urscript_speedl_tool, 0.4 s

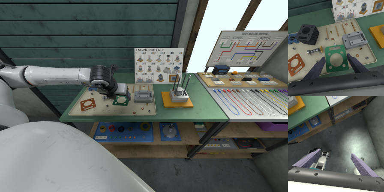R 438 207 25, 0 100 0, 83 0 -56, 128. L -138 397 426, 5 86 51, 100 0 -10, 91. Base. Head 34 42. Camera 506, 0 67 74, 100 0 0

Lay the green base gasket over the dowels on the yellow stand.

speedl(in_tool([0.000, 0.000, 0.000, 0.00, 0.00, 0.00]), a=5) # right
rq_move(0) # right
speedl(in_tool([0.007, 0.000, -0.013, 0.00, 0.00, 0.00]), a=5) # left
rq_move(93) # left
set_base([0.000, 0.000, 0.000])
set_head([0.00, 0.00])
